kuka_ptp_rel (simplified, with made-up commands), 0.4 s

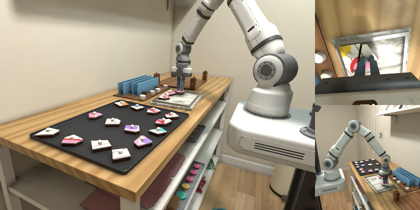R joints 29 33 109 0 37 60, 502 -245 928, 0 0 -100, -100 -2 0, 11. Torso joints 538. Base. Camera 107 847 1200, 42 -85 -31, -89 -45 4

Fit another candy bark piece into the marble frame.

PTP_REL {A1 -0.02, A2 1.15, A3 -0.81, A4 0.00, A5 -0.32, A6 0.02}
GRIP(0.1)
